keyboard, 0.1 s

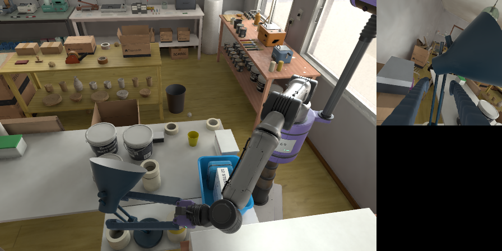R -244 820 444, -90 36 24, 14 -28 95, 73. Camera 2113, 1 67 75, 100 -2 0

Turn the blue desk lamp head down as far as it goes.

> d14 r6 s4 q1
